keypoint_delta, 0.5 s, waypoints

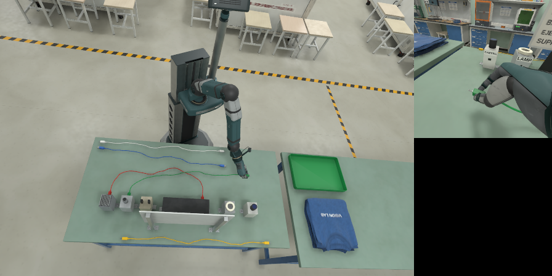R 456 1363 544, 58 82 -6, -10 0 -100, 1, tips 16 35 124, 16 59 126, 6 44 65. Base. Camera 2248, 12 85 51, 99 -14 0

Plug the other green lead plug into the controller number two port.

R500478475500499493500499502t501517494i503484494m500501498 B500500500
